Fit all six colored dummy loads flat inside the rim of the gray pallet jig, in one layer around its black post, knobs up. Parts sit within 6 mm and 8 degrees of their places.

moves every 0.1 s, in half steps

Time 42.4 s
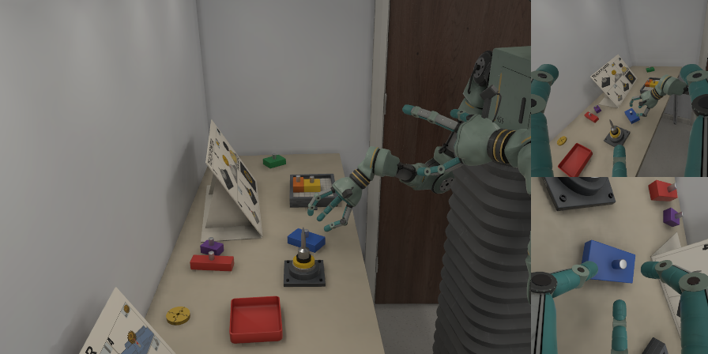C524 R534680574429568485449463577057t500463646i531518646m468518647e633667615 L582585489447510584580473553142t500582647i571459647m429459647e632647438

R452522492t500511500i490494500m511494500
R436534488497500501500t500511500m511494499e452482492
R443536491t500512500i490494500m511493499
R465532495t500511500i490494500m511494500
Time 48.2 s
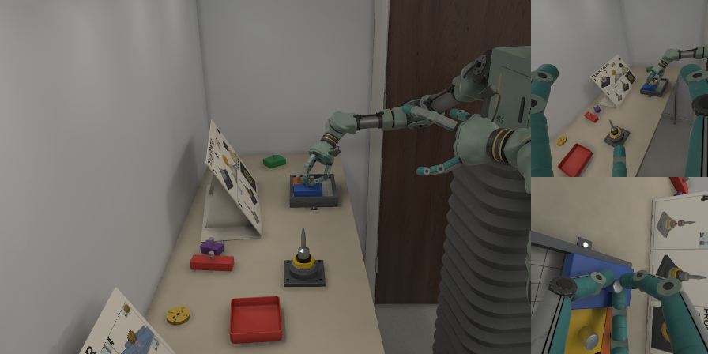C524 R530680642449567447414460532011t500484646i508504643m486507646e630632669 L582585490447511584580473553142t500582647i571459647m429459647e632647439

R501508498
R498504499
R498502499
R498500499
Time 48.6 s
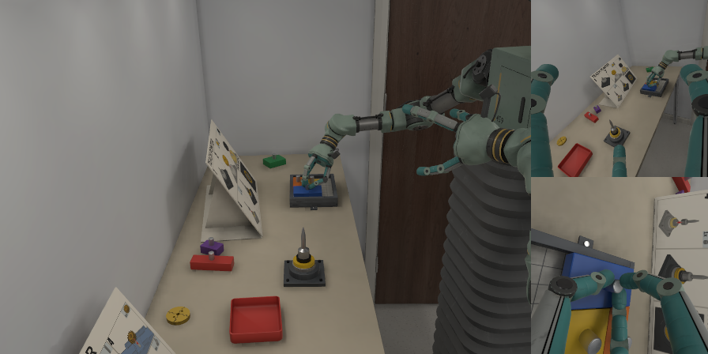C524 R530682642449567447414460532011t500484646i508504643m486507646e630633668 L582585490447510584580473553142t500582647i571459647m429459647e632647439

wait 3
R503498499t500504498i500499500m504495498
R503500499t500499500i499500500m501500500
Rt500498500i501501500m499501500
Rt500497500i503502500m497501500
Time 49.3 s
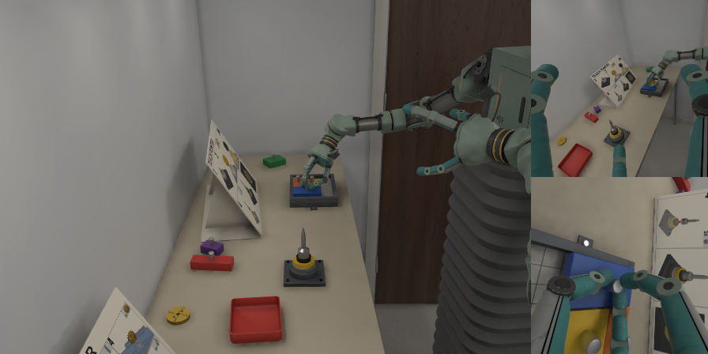C524 R529682642449567447414460532013t500482646i509505643m486509646e629633668 L582585490447510584580473553142t500582647i571459647m429459647e632647439

R503498499t500497500i504502500m496501500
R503494499t500492500i510506502m492504500
R503478499t500485500i518510503m486508500
R501458498t500484500i518511503m486509500
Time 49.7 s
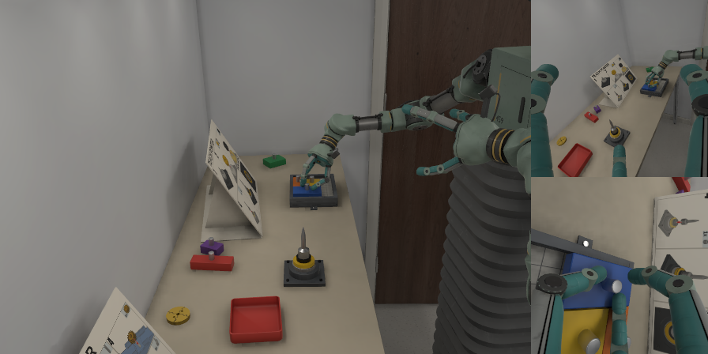C524 R529681642449567447414460532037t500471646i521512645m476513646e630633668 L582585490447511584580473553142t500582647i571459647m429459647e632647439

R498430493499502502500i514508502
R493408484499506502500
R485396473499508502500
R478394463497510501500i502501500
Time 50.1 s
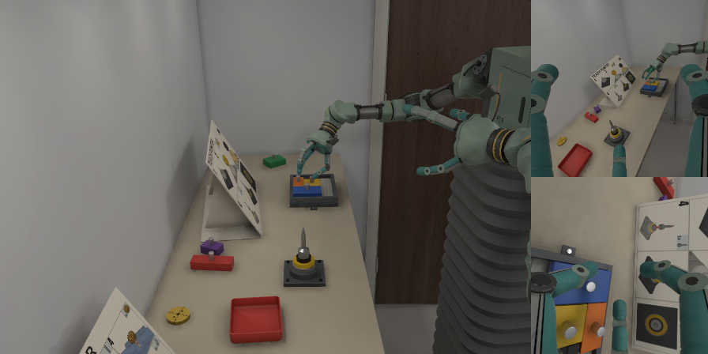C524 R527666640447567448416460535056t500463646i531518646m469518646e630627672 L582585490447510584580473553142t500582647i571459647m429459647e632647439

R477408465497508501500e477476504
R483426472497506501500
R491454484
hold
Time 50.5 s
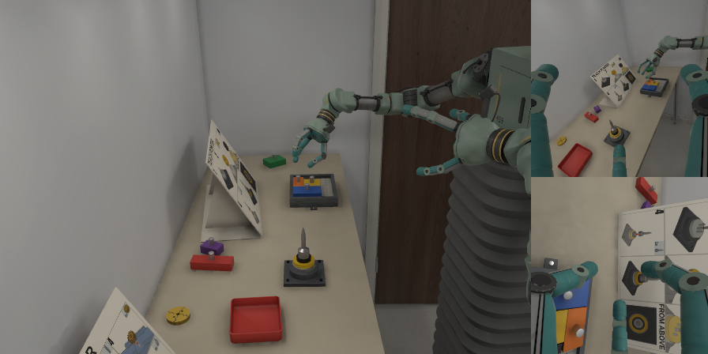C524 R524655635445566450417460539057t500463646i532518646m468518646e627623673 L582585490447510584580473553142t500582647i571459647m429459647e632647439

hold
hold
hold
B500501500
B504506500
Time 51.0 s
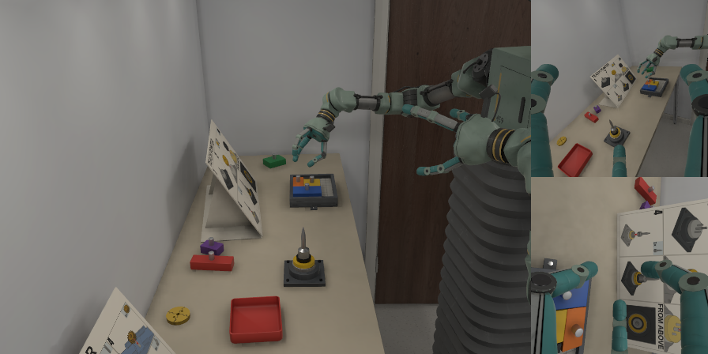C524 R524655635444566449417460539057t500463646i532518646m468518646e627623673 L582585490447511584580473554142t500582647i571459647m429459647e632647438

B511516499
B518528498
B524538498
B529545498
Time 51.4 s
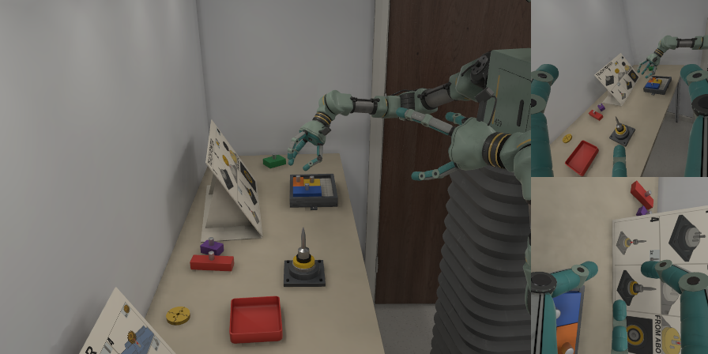C524 R519655626444566449417460539057t500463646i532518646m468518646e620623662 L576585480447511584580473553142t500582647i571459647m429459647e625647427

R499496491 B533550497
B534552497
B533551497
B530547497
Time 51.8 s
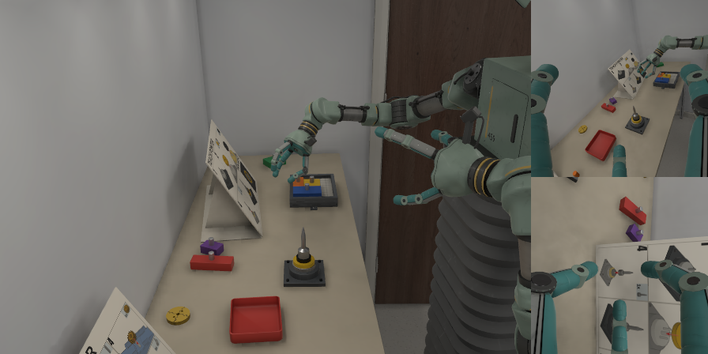C524 R505655603444566450417460539057t500463646i532518646m468518646e609623640 L561586457448510585581473552142t500582647i571459647m429459647e611647405

B526541498
B521533498
B515522499
B507510499
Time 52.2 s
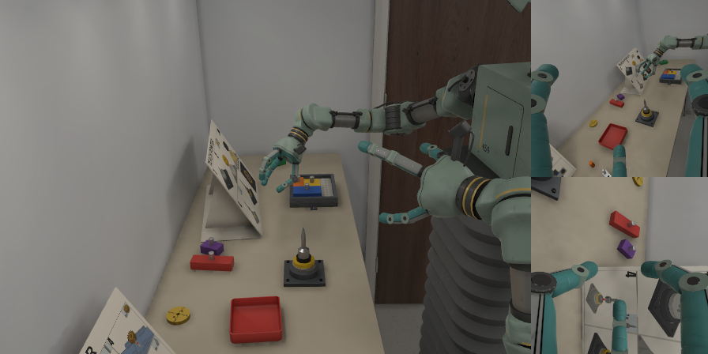C524 R497655588444566451418460540057t500463646i532518646m468518646e601623626 L552586441449510585581472552142t500582647i571459647m429459647e601647391

hold
hold
hold
hold
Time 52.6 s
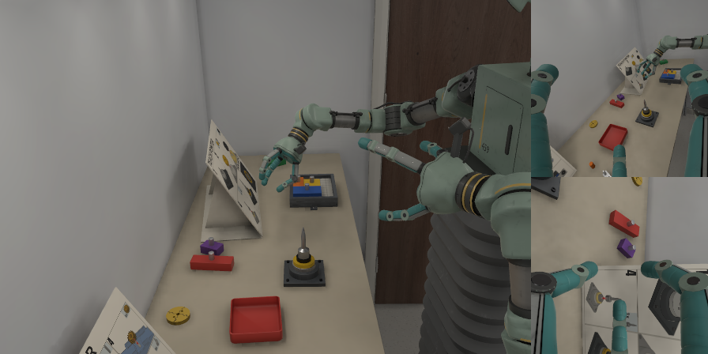C524 R498655590443566450418460540057t500463646i532518646m468518646e601623625 L553585444449511585581473552142t500582647i571459647m429459647e601647390

hold
hold
hold
hold
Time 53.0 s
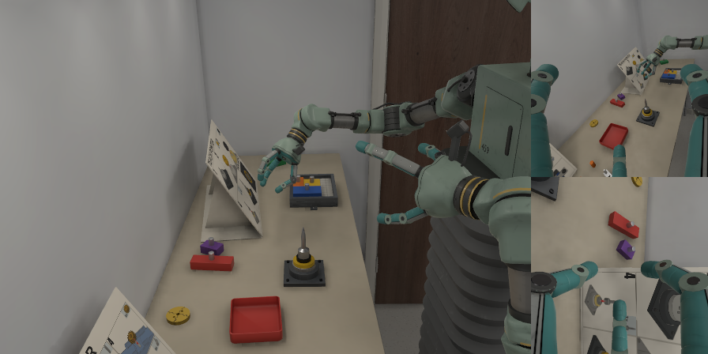C524 R497655589444566450418460540057t500463646i532518646m468518646e600623625 L552586442449510585581473552142t500582647i571459647m429459647e601647390

hold
R500504478499504502500
R495514451497508501500
R501524415497516501500
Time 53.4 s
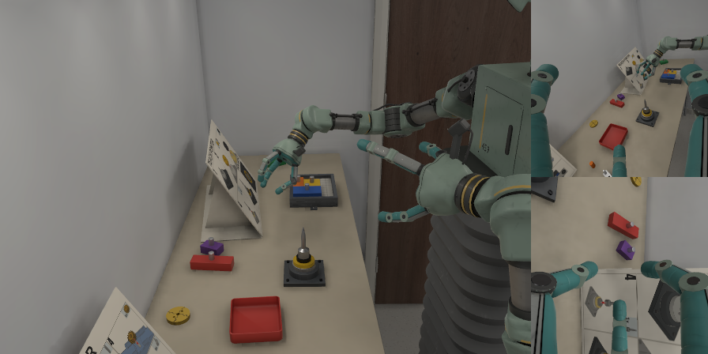C524 R497656588443566451418459541057t500463646i532518646m468518646e600624624 L552585443449511585581473552142t500582647i571459647m429459647e601647390

R511524390497522503500
R513526374496528505500e500564455
R506524369493532506500e490582432
R479528378493536506500
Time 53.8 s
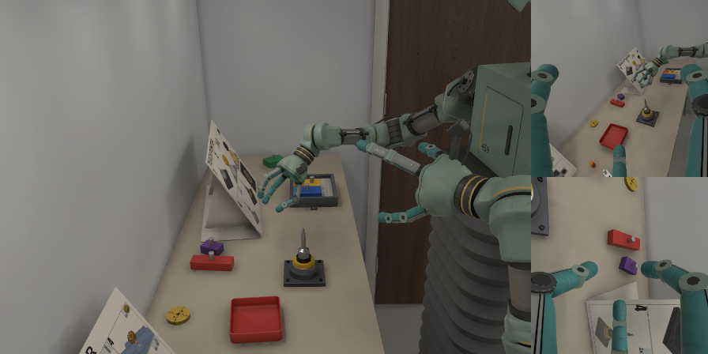C524 R497661567435564459426459554057t500463646i532518646m468518646e601634618 L552585443449510585581473552142t500582647i571459647m429459647e601647390

R448532396493538506500
R416542422495538507500
R399548446495536507500
R393556467498532506500
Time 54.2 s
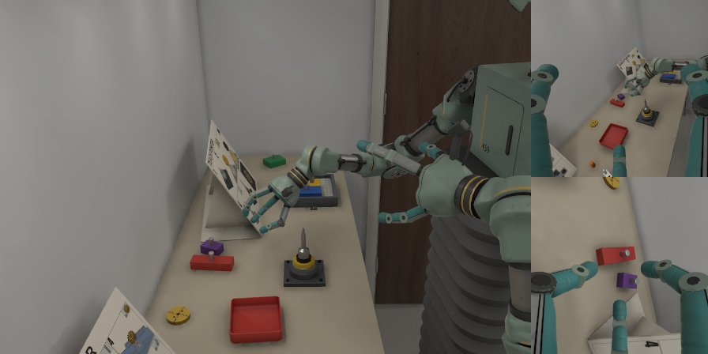C524 R485668552425560472441459570057t500463646i532518646m468518646e592647598 L552585442449510585581473552142t500582647i571459647m429459647e601647390

R398558480498528506500
R416554489499522504500
R438544493499514504500
R464528499501508503500
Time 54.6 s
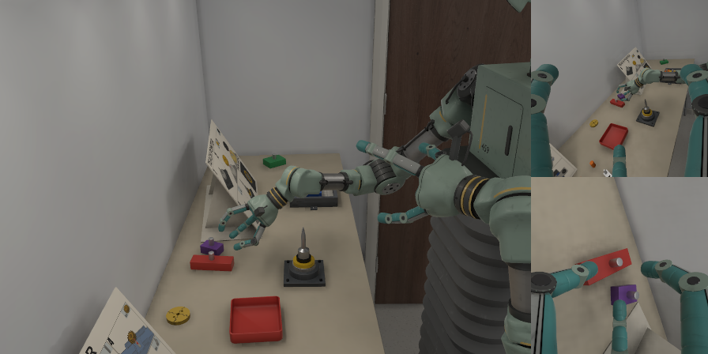C524 R469677549420558481453459578057t500463646i532518646m468518646e583650582 L552585442449510585581473552142t500582647i571459647m429459647e601647390

hold
R497502503
hold
hold
L502498501
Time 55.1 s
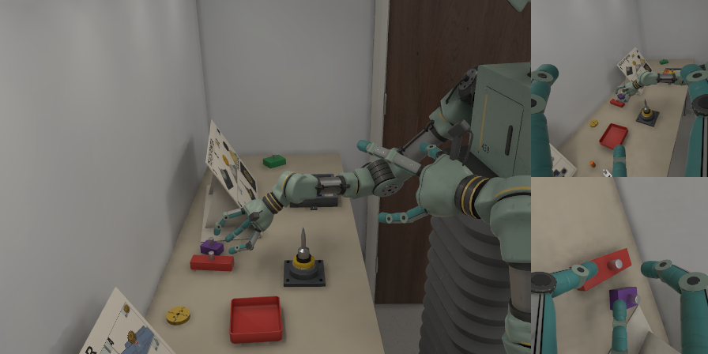C524 R467679549420557483454459579057t500463646i532518646m468518646e582650580 L552585442449510585581473552142t500582647i571459647m429459647e601647390

hold
hold
R501496503
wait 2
R468514494498500499500t500507500i493496500m507496500
R437532486t500511500i490494500m510494500
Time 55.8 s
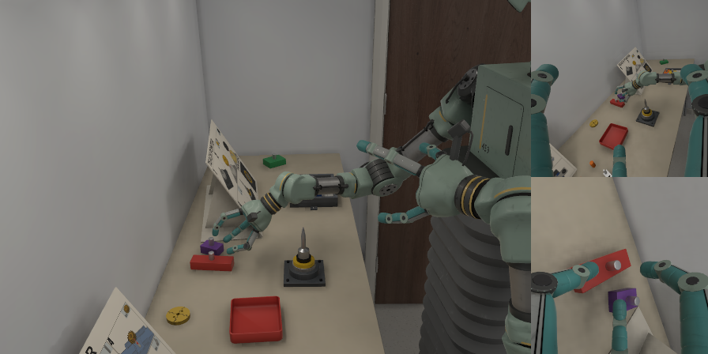C524 R465680549420557483454459579055t500464646i531518646m469518646e581650579 L552585442449510585581473552142t500582647i571459647m429459647e601647390

R432540482t500511500i490494500m510494500
R451536487t500511500i490494500m510494500
R476528495t500511500i490494500m510494500
R494518500t500511500i490495500m509494500
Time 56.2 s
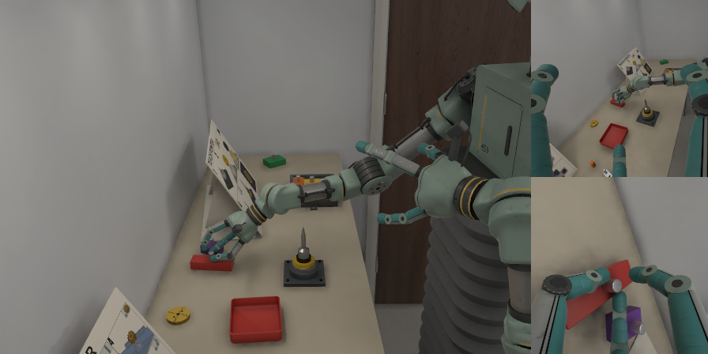C524 R455687547420557483454459579023t500481646i517510647m483510647e572645572 L552586442449510585581473552142t500582647i571459647m429459647e601647390

Rt500503499i495498498m504497498
Rt500499500i497499500m502499500
Rt500502499i498499499m503498499
Rt500506498i494496497m507496497
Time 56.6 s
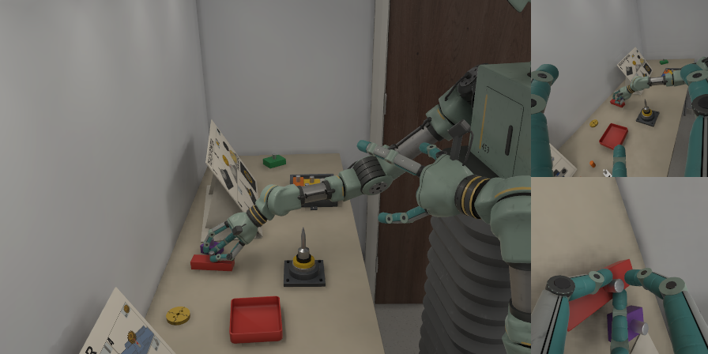C524 R455688547420557483454459579016t500483646i513508646m486509646e571644571 L552585442449510585581473552142t500582647i571459647m429459647e601647390

Rt500508497i491495495m510494495
hold
Ri495497498
Rt500505498i498498499m506494497
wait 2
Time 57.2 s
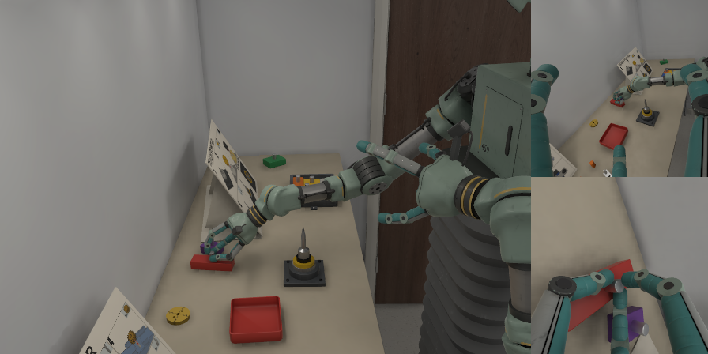C524 R455688547420557483454459579012t500484646i510506645m487508646e571644571 L552585442449510585581473552142t500582647i571459647m429459647e601647390

Ri497499499
hold
hold
R504496500
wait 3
R504478501
R508458501500502500500
R535442503500506500500
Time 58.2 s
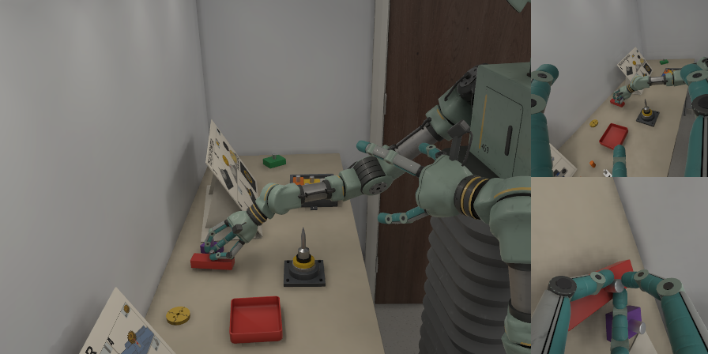C524 R456686547420557483454459579012t500484646i510506645m487508646e572645572 L552585442449510585581473552142t500582647i571459647m429459647e601647390

R570436508500512500500m505493496
R603442517500520500500t500506498i496498498m506493496e581558523
R622450524500526500500t500507497i495498497m508492495e593564515
R629460533500532500500t500508497i494497497m509492495e598564502
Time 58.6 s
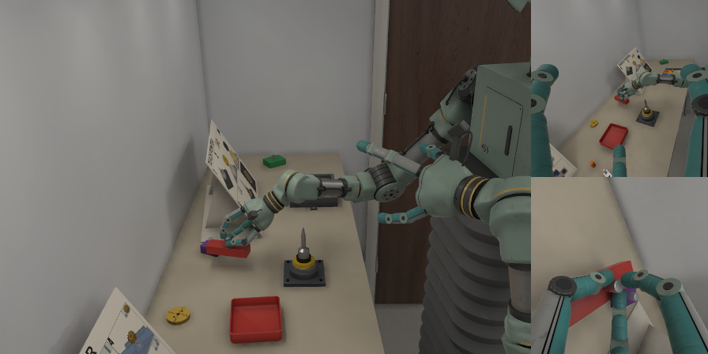C524 R470676549419558490461460583012t500484646i509506644m487507646e584654576 L552585442449510585581473552142t500582647i571459647m429459647e601647390

R632466541499536502500e601560490
R629470548499540502500t500508496i496498497e599556478
R627474554500540500500e597548471
R624476563502542501500e590542466
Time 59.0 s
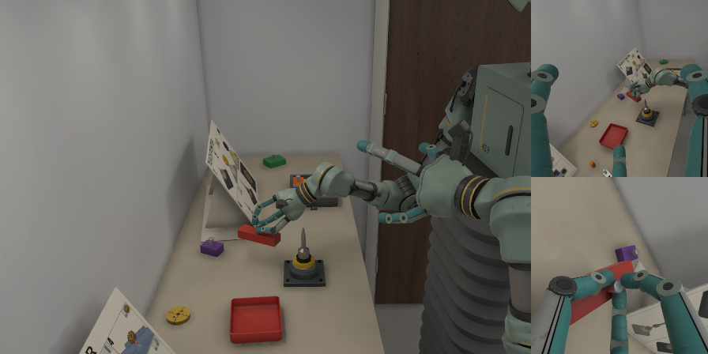C524 R492671556418557508480460589012t500484646i509506644m487507646e602664573 L552585442449510585581473552142t500582647i571459647m429459647e601647390

R621478569502544501500e587536463
R617482575502546501500e581530463
R612484582500546500500e573524462
R604484590500548500500e565518465
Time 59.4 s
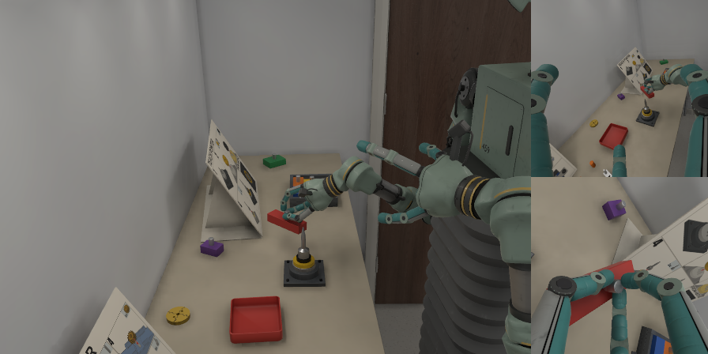C524 R512668569423557528503459591012t500484646i509506644m487507646e617669568 L552585442449510585581473552142t500582647i571459647m429459647e601647390

R600486595500548500500e557514471
R594488601500548500500e545510477
R587490607500546500500i497498499m509492494e537508482
R579490612501546498500e525504490
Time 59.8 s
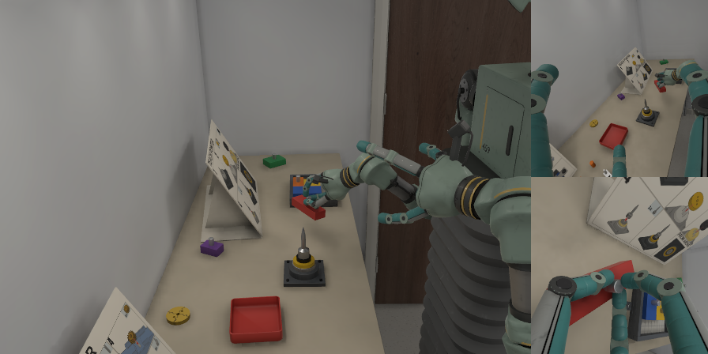C524 R528666586433557548528460587012t500484646i509506644m487507646e626671564 L552585442449510585581473552142t500582647i571459647m429459647e601647390

R572492618503546499500e516502498
R564492623502546501500e506498507
R558496626502544501500e498498516
R549498628500542500500e490496526
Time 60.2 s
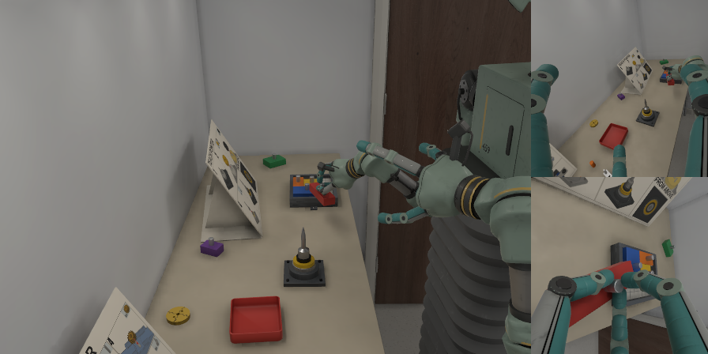C524 R540665607448557564550459576012t500484646i509505644m487507646e629671565 L552585442449510585581473552142t500582647i571459647m429459647e601647390

R543500633500540500500e482492534
R534502633500538500500e477490543
R527508635500536500500e475486548
R518514631500532500500e475484554
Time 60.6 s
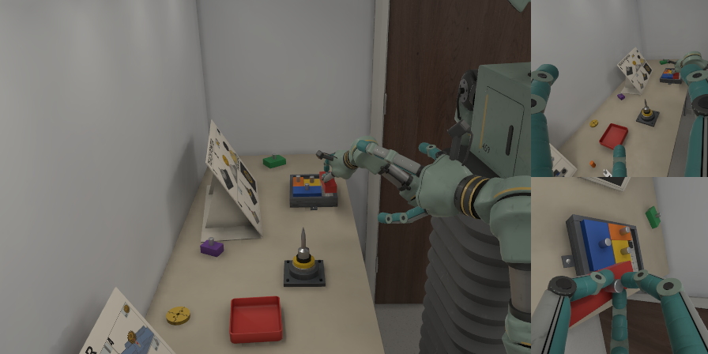C524 R546666627462557573564459565012t500484646i509505644m487507646e626670572 L552585442449510585581473552142t500582647i571459647m429459647e601647390

R512522623500528500500e478482556
R506532595502520501500
R504538562502512501500t499509496
R504530529
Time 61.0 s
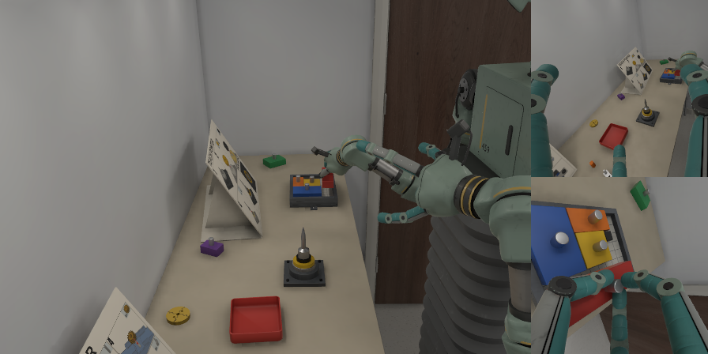C524 R548671648474556578574459554012t500484646i509505644m487507646e623667580 L552585443449510585581473552142t500582647i571459647m429459647e601647390

R503514510500502500500
hold
hold
hold
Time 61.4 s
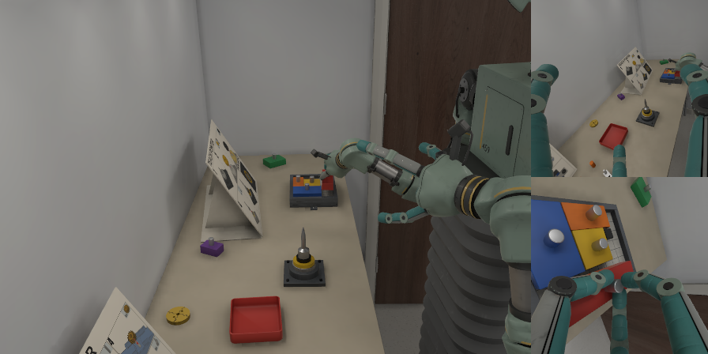C524 R548673649475556579574459553012t500484646i509506644m487507646e624667580 L552585442449510585581473552142t500582647i571459647m429459647e601647390

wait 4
R501498498
Rt499509496i498498499m509492494
hold
hold
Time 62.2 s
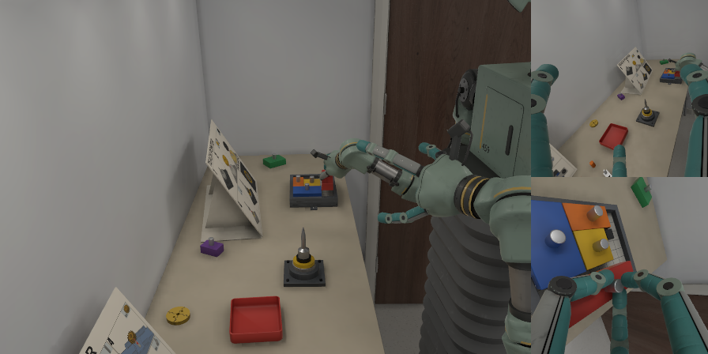C524 R548673649475556579574459553012t500484646i509505644m487507646e624667580 L552585442449510585581473552142t500582647i571459647m429459647e601647390

R503500503499494502500
R503504503499488504500
R505508504
R504510501
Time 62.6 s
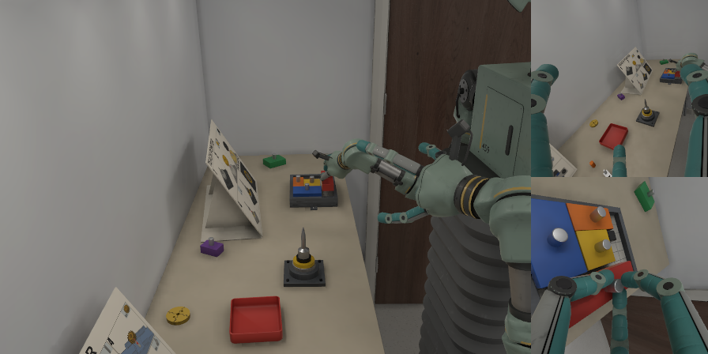C524 R548675650470556577572460557012t500484646i509505644m487508646e627667582 L552585442449510585581473552142t500582647i571459647m429459647e601647390

R502512501
R500514500
R501518498
R503524499e509500505
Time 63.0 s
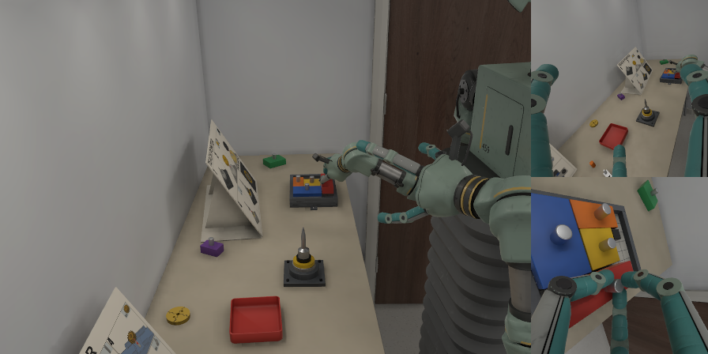C524 R548678650470556577572461557012t500484646i509505644m487508646e628667582 L552585442449510585581473552142t500582647i571459647m429459647e601647390

R504524500
R504522501
R503514499
R501508496
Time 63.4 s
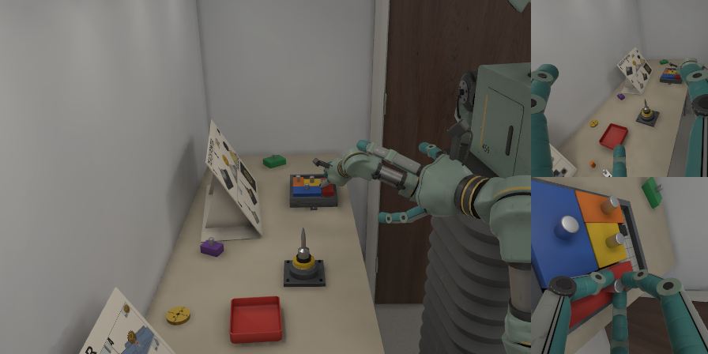C524 R548681650470556577572460557012t500484646i509505644m487508646e630667583 L552585442449510585581473552142t500582647i571459647m429459647e601647390

R501504496
R501502496
hold
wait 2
R501500498t500505498i499499500m504496498
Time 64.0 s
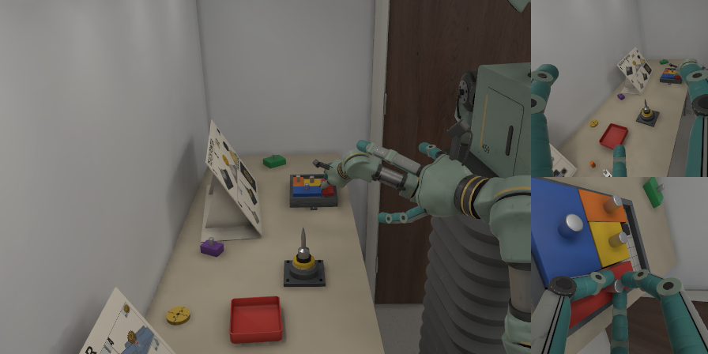C524 R548682649470556577572460557012t500484646i510506645m487508646e630667582 L552585442449510585581473552142t500582647i571459647m429459647e601647390

Rt500499500i499500500m500499500
Rt500498500i501501500m499501500
Rt500497500i502501500m498501500
R502498501t500496500i504502500m497501500
R502494501t500492500i510505500m492503500
R502478501t500484500i518510501m484508500
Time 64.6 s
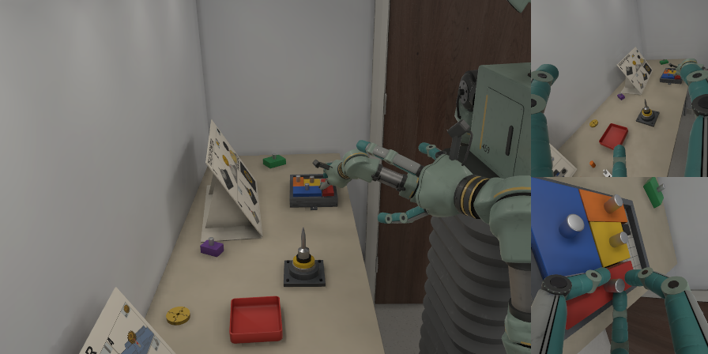C524 R548682649470557577572460557025t500477646i516509645m482511646e630667582 L552585442449510585581473552142t500582647i571459647m429459647e601647390

R501460496500498500500t500480500i518510501m484508500
R495442470500494500500t500487500i513508501e483502489
R490434438500490500500t500496501e479506472
R479440406500484500500e476510456
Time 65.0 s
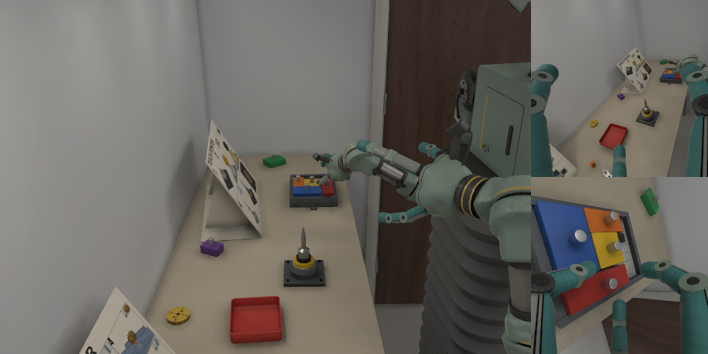C524 R546673643467557576570460560057t500462647i531518646m469518646e628668580 L552585443449510585581473552142t500582647i571459647m429459647e601647390

R469452387500480500500e475512447
R460464377501476498500t500501500e476512446
R454472377501472498500e475510449
R447476378500470500500e472508455
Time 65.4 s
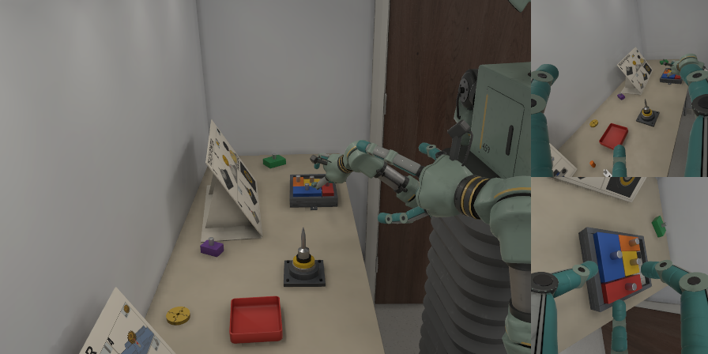C524 R539667622457557570560460569057t500463647i531518646m468518646e624670571 L552585442449510585581473552142t500582647i571459647m429459647e601647390

R439480380500468500500e470504461
R434484382500466500500e466502465
R428488386500466500500e461498472
R422492390498464499500e457496479
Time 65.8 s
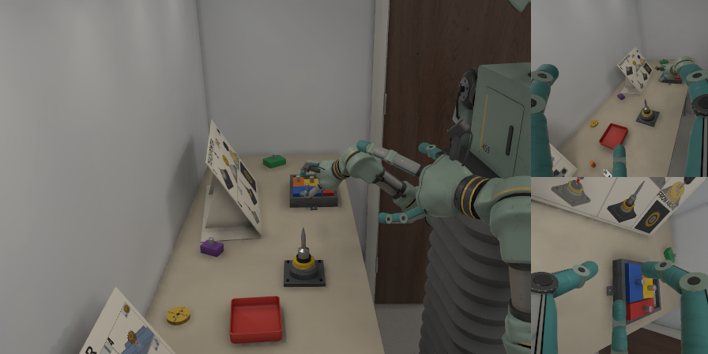C524 R526665601444557561545459580057t500463647i531518646m468518646e619670565 L552585442449510585581473552142t500582647i571459647m429459647e601647390

R418494395498464499500e452492486
R413496399500464500500e447488492
R407498404500464500500e443486497
R402502410500464500500e437482503
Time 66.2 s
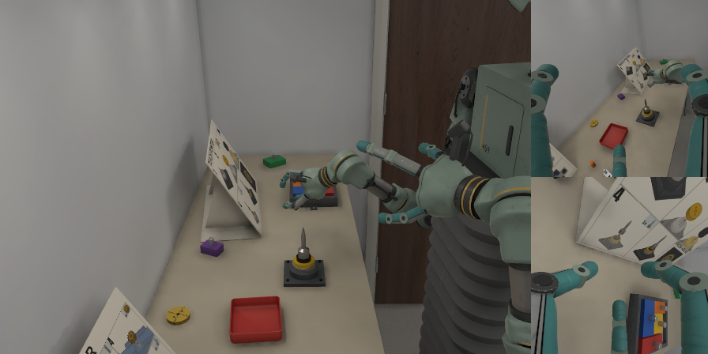C524 R510665584433557548527459587057t500463647i531518646m468518646e611669563 L552585442449510585581473552142t500582647i571459647m429459647e601647390

R397506417500464500500e432478508
R392510426500466500500e428472513
R387516432500466500500e424466518
R383522442498468499500e421460521
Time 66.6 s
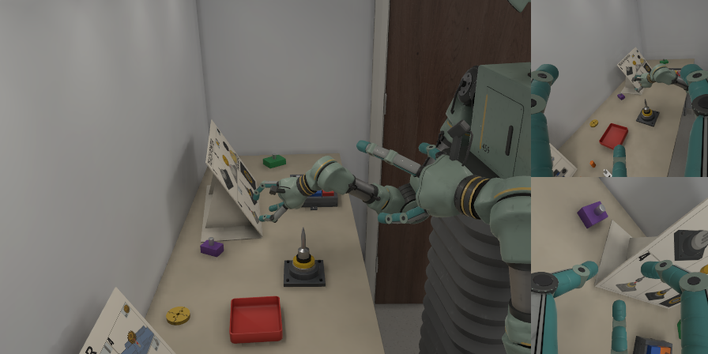C524 R491667570425557534509459591057t500463647i531518646m468518646e599664564 L552585442449510585581473552142t500582647i571459647m429459647e601647390

R382530450498470499500e418456522
R383538463498472499500e420452523
R389546476499476502500e424450520
R409548490499482502500
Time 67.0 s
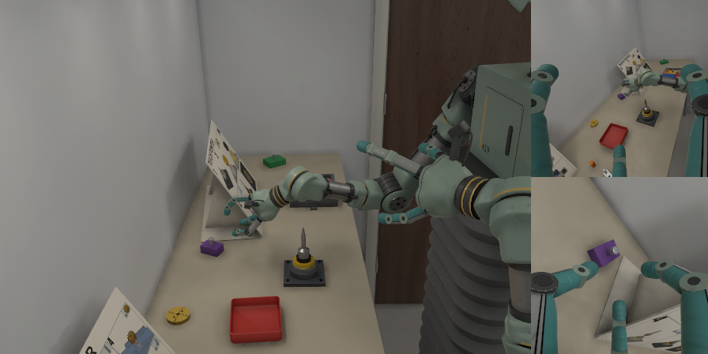C524 R471674563421558522495459591057t500463647i531518646m468518646e585657567 L552585442449510585581473552142t500582647i571459647m429459647e601647390

R435544501499488502500
R464530503
R485514505500496500500
hold
